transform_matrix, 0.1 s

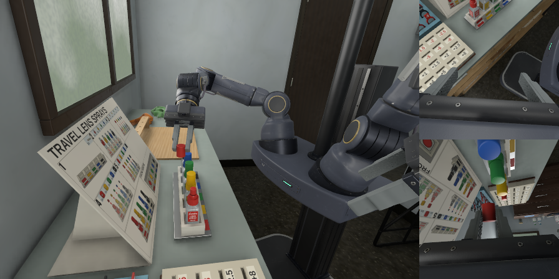R 539 18 184, 32 71 -62, -91 41 1, 23. L 337 351 234, 27 -52 -81, -89 -46 0, 110. Base. Camera 678 508 410, -38 -85 -37, -92 39 6
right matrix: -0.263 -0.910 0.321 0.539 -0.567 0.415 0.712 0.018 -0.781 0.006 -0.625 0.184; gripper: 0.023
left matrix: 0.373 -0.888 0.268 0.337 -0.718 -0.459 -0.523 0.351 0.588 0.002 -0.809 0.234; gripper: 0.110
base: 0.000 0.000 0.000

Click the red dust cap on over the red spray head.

right matrix: -0.132 -0.976 0.172 0.542 -0.606 0.217 0.765 0.083 -0.784 -0.004 -0.620 0.193; gripper: 0.014
left matrix: 0.370 -0.889 0.269 0.337 -0.719 -0.458 -0.524 0.352 0.589 0.001 -0.808 0.234
